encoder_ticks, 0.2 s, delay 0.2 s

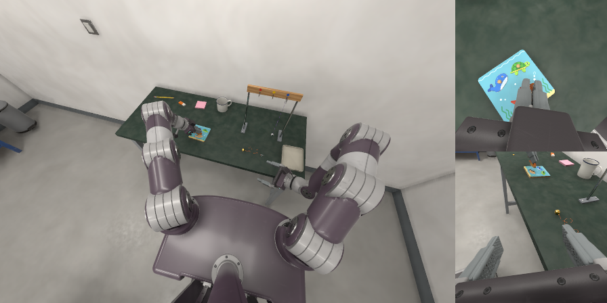R joints 23 55 24 122 -74 -65 139, 364 -104 127, 42 77 -48, 91 -32 27, 94. L joints 29 80 -7 73 -119 -41 47, 592 335 71, 42 -43 -80, -79 -61 -9, 6. Torso joints 788. Camera 11 16 849, 51 11 -85, 21 -98 0
2311,2670,2325,3436,1201,1303,3630,94,2377,2955,1963,2884,696,1578,2580,6,788

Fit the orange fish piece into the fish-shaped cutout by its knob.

2311,2670,2325,3436,1201,1303,3630,94,2382,2976,1954,2848,651,1548,2592,0,788
